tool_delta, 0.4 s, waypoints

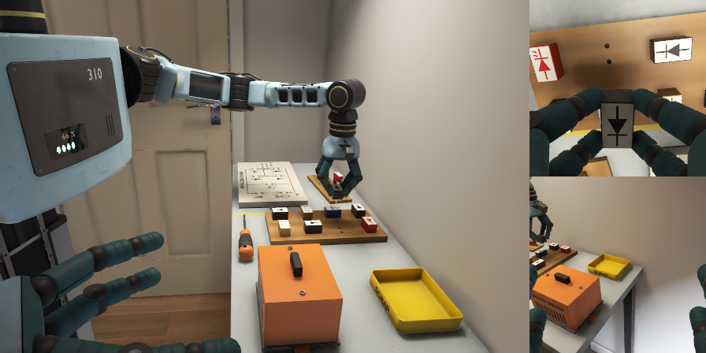R -64 179 184, 81 17 56, 57 2 -82, 112, tips 19 -66 131, 19 66 131, -19 66 131, -19 -66 131. L 179 319 724, 1 100 0, -100 1 2, 17, tips 19 16 130, 19 -17 131, -19 -17 131, -19 17 131. Base. Camera 435, 0 37 93, 100 -1 0

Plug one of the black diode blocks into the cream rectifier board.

R500499500500500500500 L375546482499501557486t500478489i500535478m500535478r500465478 B500500500
